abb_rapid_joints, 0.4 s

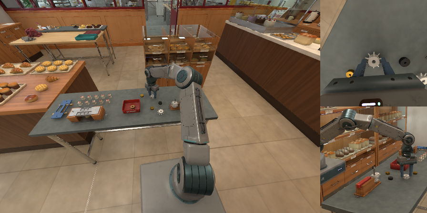R joints 14 57 42 71 -38 66 -102, 687 95 24, 0 0 -100, -74 -67 0, 46. Torso joints 467. Base. Camera 2 138 637, 66 -11 -74, -16 -99 0
MoveAbsJ [13.7,56.8,42.5,71.0,-38.1,66.2,-101.8], vmax, fine, tool0;
g_MoveTo 45.7;
Set_torso [466.8];
Set_base [0.0,0.0,0.0];

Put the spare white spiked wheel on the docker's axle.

MoveAbsJ [13.7,56.9,42.5,70.7,-38.0,66.6,-102.0], vmax, fine, tool0;
g_MoveTo 0.8;
Set_base [-0.1,0.0,0.0];
